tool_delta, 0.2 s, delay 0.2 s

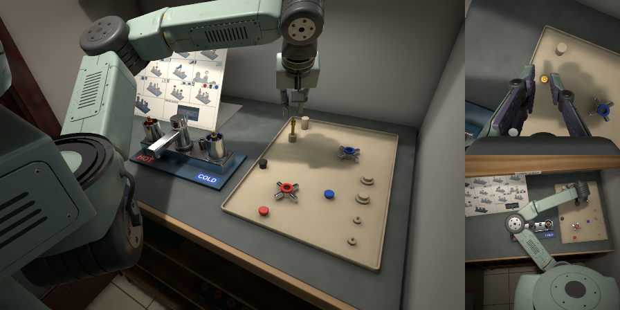R 126 291 584, 7 89 45, 99 0 -15, 21. Base. Camera 403, -5 59 81, 100 9 0

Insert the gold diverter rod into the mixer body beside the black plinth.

R501505501500501498500
